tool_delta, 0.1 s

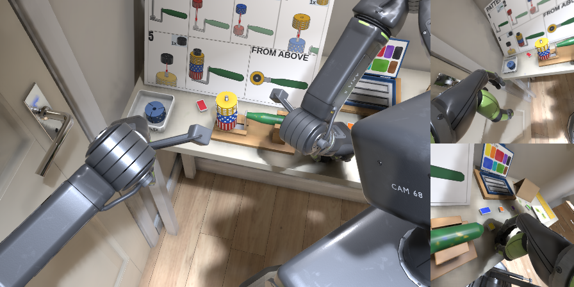R 219 751 435, 0 100 2, 88 -1 47, 18, tips 16 31 123, 24 63 125, 6 65 125, -10 40 63, -21 39 57. L -140 592 334, 0 100 0, 28 0 -96, 60, tips 15 -9 125, 24 -84 125, 6 -84 126, -10 -40 66, -21 -39 60. Base. Camera 1567, -3 85 53, 100 3 0

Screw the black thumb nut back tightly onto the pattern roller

R500500500500500500485t503532486i498483494m500482492r500500498l500501498 L500500500500500500499t500500500i500499500m500500500r500500499l500500500 B500500500
